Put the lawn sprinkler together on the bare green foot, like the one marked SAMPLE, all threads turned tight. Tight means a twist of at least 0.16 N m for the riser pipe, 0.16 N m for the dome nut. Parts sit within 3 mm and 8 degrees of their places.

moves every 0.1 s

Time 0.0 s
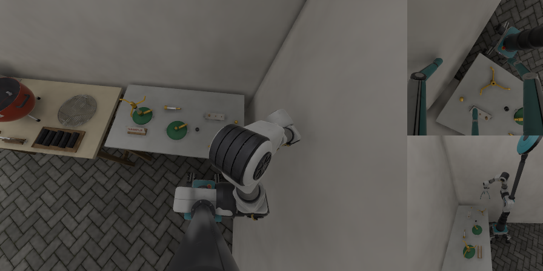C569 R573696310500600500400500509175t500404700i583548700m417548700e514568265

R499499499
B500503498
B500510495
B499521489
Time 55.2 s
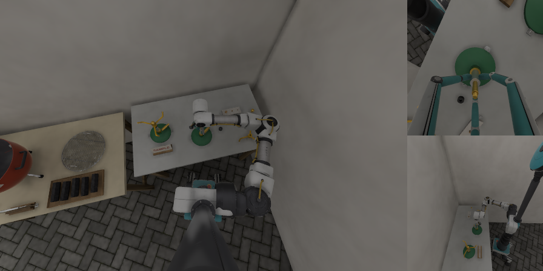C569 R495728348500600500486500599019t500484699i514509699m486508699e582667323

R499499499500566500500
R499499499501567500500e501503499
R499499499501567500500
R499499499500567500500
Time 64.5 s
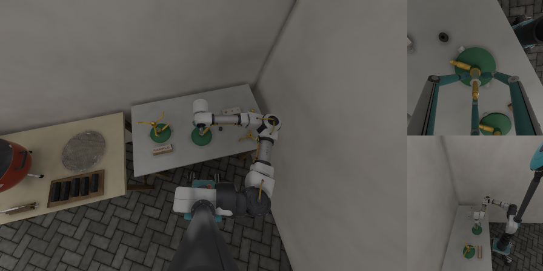C569 R495729348500600500425500434032t500478700i520511700m481511699e583664323

R499499499500435500500
R499499499500435500500t500503500i498498500m502499500e502495500
R499499499501435500500t500505500i496497500m506496500
R499499499501438500500t500506500i496498500m508495501
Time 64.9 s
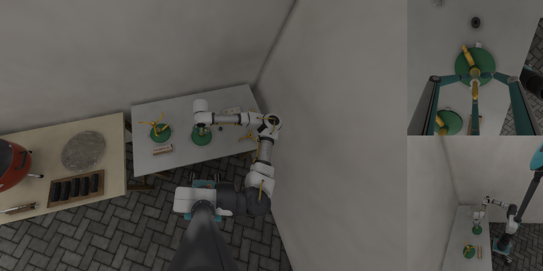C569 R495729348500600500493500400027t500481700i518510700m483510699e583662323

R499499499500456500500t500505500i495498500m504498500
R499499499500479500500t500504500i496498500m500501500
R499499499500512500500t500502499i499499499m504499499
R499499499500537500500t500509496i491494496m514493495
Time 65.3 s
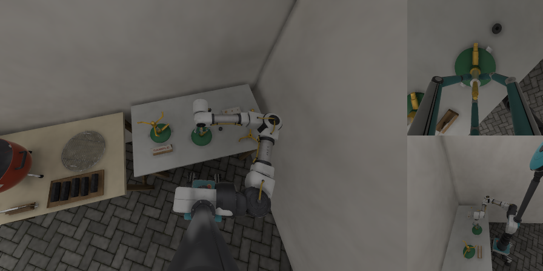C569 R495729348500600500526500403021t500484700i515509700m484508700e583662323

R499499499500553500500t500515494i483489492m521488491
R499499499500558500500t500516495i481491493m519487492e501501499
R500499499500560499500t500515495m518486492
R500499499500560499500
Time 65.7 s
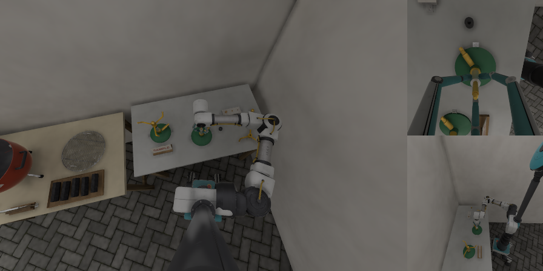C569 R495729348500600500461500408018t500485699i514508699m487509699e583663323

R499499499500560500500m517485492
R499499499500560500500
R499499499500560500500
R499499499500560500500e500501500
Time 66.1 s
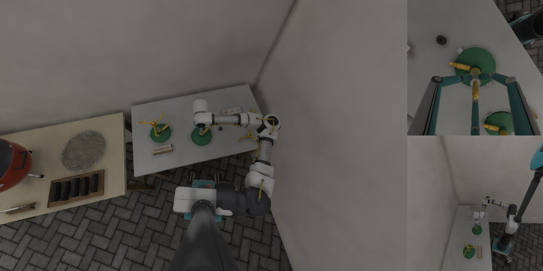C569 R495729348500600500410500457018t500485699i514508699m487508699e583665323

R499498499500560500500
R499498499500560500500
R499499499500560500500
R499499499500560500500i481492493m517485492
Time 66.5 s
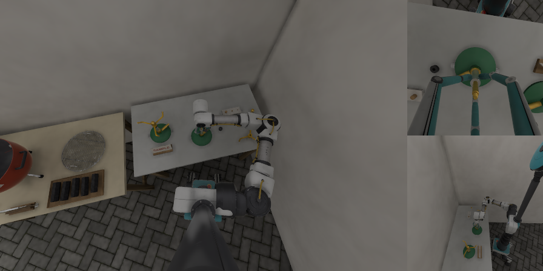C569 R495729348500600500404500528018t500485699i514508699m487508699e583665323

R499499499500560500500
R499499499500557500500
R499499499500540500500
R499498499500521500500
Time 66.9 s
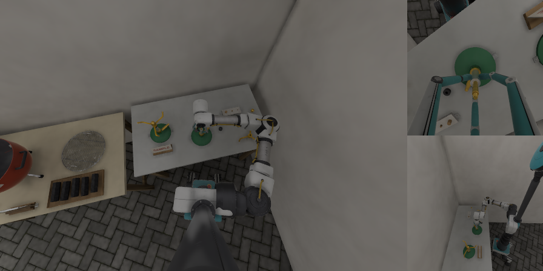C569 R495729348500600500441500581018t500485699i514508699m487508699e582667323

Ri481492493m517484492
hold
hold
hold
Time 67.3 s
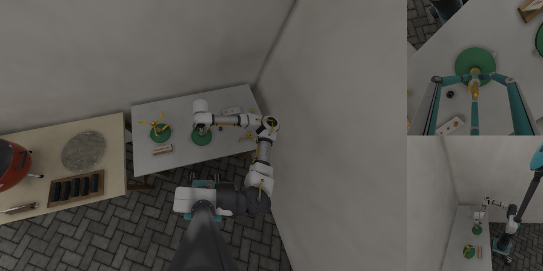C569 R495729348500600500446500584018t500485699i514508699m486507699e582668323

hold
R499498500
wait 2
R499498500500513500500
R499498500500525500500t500516495i480492492m518485492e501498500
R499498500500534500500t500518494i477490491m521483490
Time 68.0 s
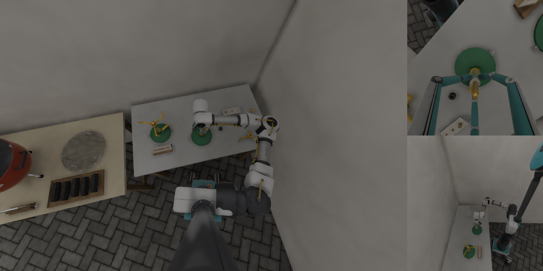C569 R495729348500600500457500590018t500485699i514508699m486507699e582668323

R499498500500537500500t500520493i475489490m523482489
R499498500501538500500t500521492i474488489m525481488
R499498500501538500500
R499498500500537500500m525482488
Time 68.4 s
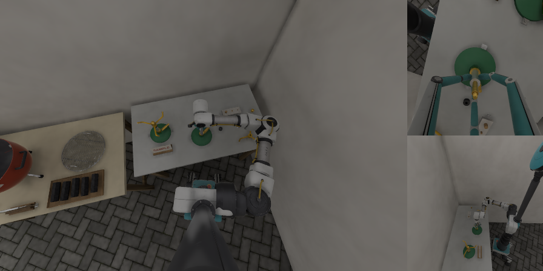C569 R495729348500600500494500600018t500485699i513508699m486506699e582668323

R499498500500536500500
R499498500500531500500
R498498500500525500500
R498498500500521500500
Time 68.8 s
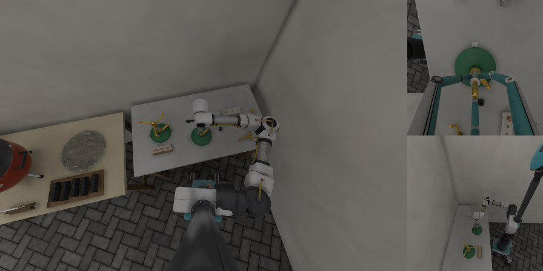C569 R495729348500600500537500593018t500484699i515506699m488507699e582669323

R498498500500518500500i472492489m522479489
R498498500501514500500
R499499499500497500500i471493489m520478489
hold
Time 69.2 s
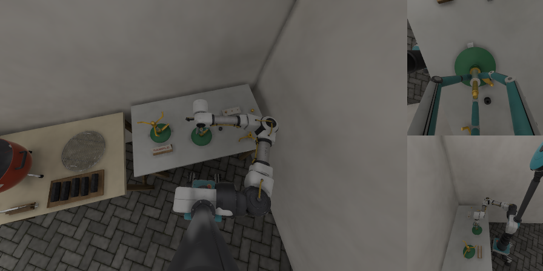C569 R495729348500600500549500587018t500484699i515506699m488508699e582670323

Ri470494488m520477488
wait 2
R499499499500500500500t500515495i480494493m515485493
Rt500504498i494498498m504495498
R499498499500499500500t500499500i501500500m499500500
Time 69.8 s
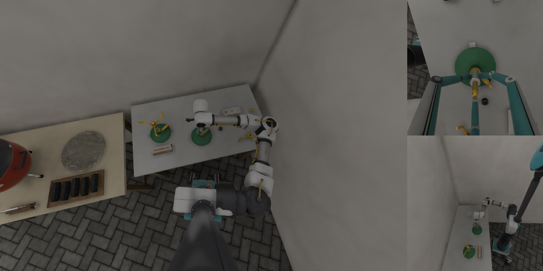C569 R495729348500600500544500590020t500483699i516507699m487508700e582670323

R499496499500498500500t500499500i501501500m499500500
R499485499501499501500t500499500i501501500m499501500
R499471499501499502500t500498500i501501500m498501500
R500455499501500504500t500494500i504503500m493504500e509469500
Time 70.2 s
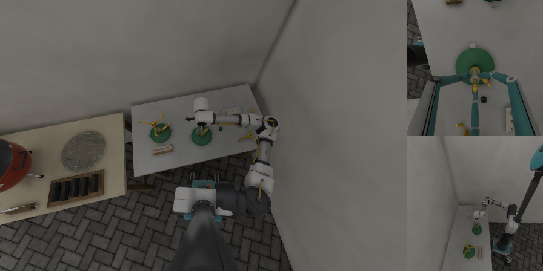C569 R495723348498600500542500591025t500481699i518508699m484509700e583668323

R501445499501500505500t500489500i509507500m489506500e514458498
R509444501502500509500t500488500i511508500m488507500e526464491
R517452504503500513500t500492500i507505500e539481482
R531468509505501517500
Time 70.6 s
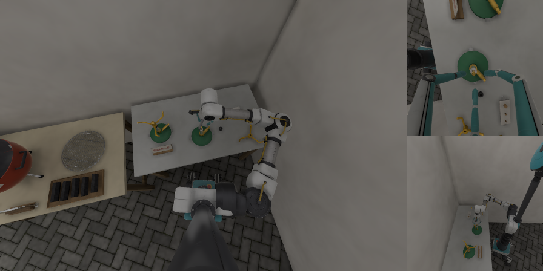C569 R498705349486599504542502591053t500467699i529516699m471516700e591656320

R541485513506501519500i501501500
R550500516507501518500
R554511517507501514500
R551523518506501507500
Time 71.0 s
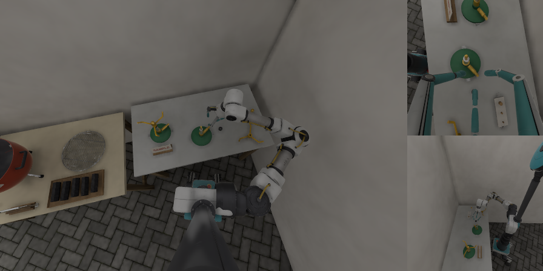C569 R514705355467594513543503590054t500467699i529517699m471517700e611663304

R545534516504501500500
R534544514501501493500
R526551512498501488500
R519555510495501485500
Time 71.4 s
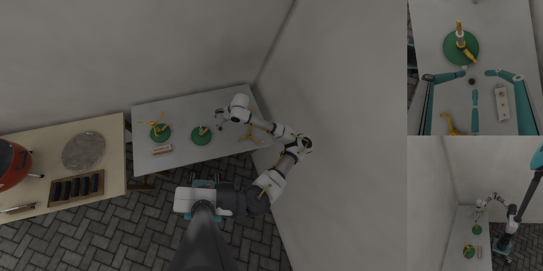C569 R527721361474596513544500590054t500467699i529517699m471517700e617669297

R515557509494501483500e483512515
R512556508492501481500
R508552506492501481500
R503537503493500486500
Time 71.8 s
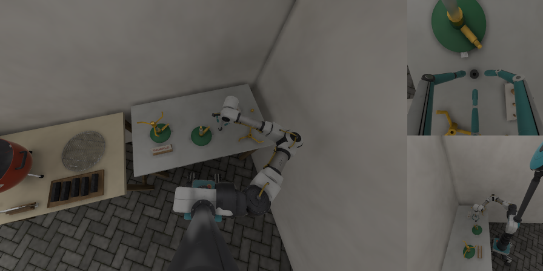C569 R533741362495600503544500590054t500467699i529517699m471517700e610673303

R500521501496500491500
hold
hold
hold
hold
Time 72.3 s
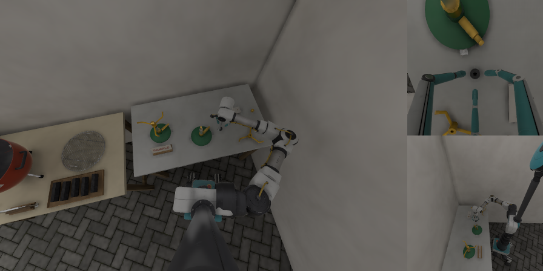C569 R534744362500600500544500590054t500467699i529517699m471517700e606675307

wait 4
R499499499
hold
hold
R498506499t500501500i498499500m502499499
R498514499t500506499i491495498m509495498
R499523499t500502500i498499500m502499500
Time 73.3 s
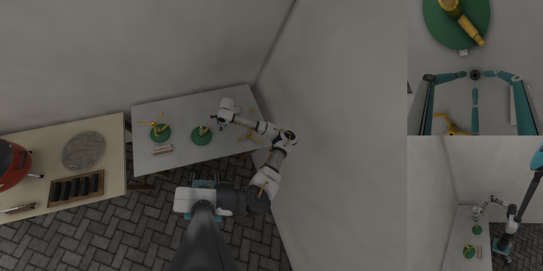C569 R533748362500600500544500590043t500471699i524513698m476514699e606676307

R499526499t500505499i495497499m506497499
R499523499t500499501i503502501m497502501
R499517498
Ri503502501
